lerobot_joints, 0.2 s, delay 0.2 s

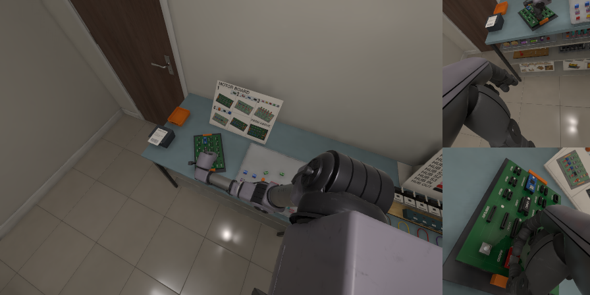R joints 5 5 70 -21 -67 75, 438 -381 34, -7 16 -98, 37 -91 -18, 4, tips 14 31 110, 22 54 107, 5 45 62, -12 43 56, -28 40 51. L joints 3 47 139 74 -100 -6, 346 279 369, -23 8 -97, -55 81 20, 96, tips 15 12 123, 26 -105 124, 5 -106 125, -16 -106 122, -40 -102 103. Torso joints 659. Base. Head -64 60. Camera 189 -60 936, 22 -45 -87, -90 -44 0
{"right_j1.pos": 5.5, "right_j2.pos": 5.3, "right_j3.pos": 69.9, "right_j4.pos": -21.3, "right_j5.pos": -66.6, "right_j6.pos": 74.8, "right_grip.pos": 4, "right_thumb_x.pos": 13.8, "right_thumb_y.pos": 30.8, "right_thumb_z.pos": 109.9, "right_index_x.pos": 21.5, "right_index_y.pos": 53.8, "right_index_z.pos": 106.7, "right_middle_x.pos": 5.0, "right_middle_y.pos": 44.9, "right_middle_z.pos": 62.5, "right_ring_x.pos": -11.8, "right_ring_y.pos": 43.3, "right_ring_z.pos": 55.5, "right_little_x.pos": -27.8, "right_little_y.pos": 40.4, "right_little_z.pos": 50.9, "left_j1.pos": 3.5, "left_j2.pos": 46.9, "left_j3.pos": 139.3, "left_j4.pos": 74.3, "left_j5.pos": -99.9, "left_j6.pos": -5.6, "left_grip.pos": 100, "left_thumb_x.pos": 15.1, "left_thumb_y.pos": 12.0, "left_thumb_z.pos": 123.1, "left_index_x.pos": 25.9, "left_index_y.pos": -105.5, "left_index_z.pos": 124.4, "left_middle_x.pos": 5.0, "left_middle_y.pos": -106.2, "left_middle_z.pos": 125.3, "left_ring_x.pos": -16.1, "left_ring_y.pos": -106.3, "left_ring_z.pos": 121.7, "left_little_x.pos": -39.7, "left_little_y.pos": -102.0, "left_little_z.pos": 103.2, "t1.pos": 659.3, "forward.pos": 0.0, "left.pos": 0.0, "turn_left.pos": 0.0, "pan.pos": -64.0, "tilt.pos": 60.1}

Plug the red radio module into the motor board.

{"right_j1.pos": 5.6, "right_j2.pos": 5.3, "right_j3.pos": 67.9, "right_j4.pos": -22.0, "right_j5.pos": -64.5, "right_j6.pos": 75.4, "right_grip.pos": 0, "right_thumb_x.pos": 18.6, "right_thumb_y.pos": 55.6, "right_thumb_z.pos": 96.4, "right_index_x.pos": 20.6, "right_index_y.pos": 41.3, "right_index_z.pos": 101.1, "right_middle_x.pos": 5.0, "right_middle_y.pos": 44.9, "right_middle_z.pos": 62.4, "right_ring_x.pos": -11.7, "right_ring_y.pos": 43.4, "right_ring_z.pos": 55.4, "right_little_x.pos": -27.6, "right_little_y.pos": 40.5, "right_little_z.pos": 50.8, "left_j1.pos": 3.8, "left_j2.pos": 46.3, "left_j3.pos": 139.3, "left_j4.pos": 74.2, "left_j5.pos": -100.5, "left_j6.pos": -5.5, "left_grip.pos": 100, "left_thumb_x.pos": 15.0, "left_thumb_y.pos": 12.0, "left_thumb_z.pos": 123.1, "left_index_x.pos": 25.9, "left_index_y.pos": -105.4, "left_index_z.pos": 124.4, "left_middle_x.pos": 5.0, "left_middle_y.pos": -106.2, "left_middle_z.pos": 125.3, "left_ring_x.pos": -16.1, "left_ring_y.pos": -106.3, "left_ring_z.pos": 121.7, "left_little_x.pos": -39.7, "left_little_y.pos": -102.0, "left_little_z.pos": 103.2, "t1.pos": 658.4, "forward.pos": 0.1, "left.pos": 0.0, "turn_left.pos": 0.0, "pan.pos": -64.0, "tilt.pos": 60.1}
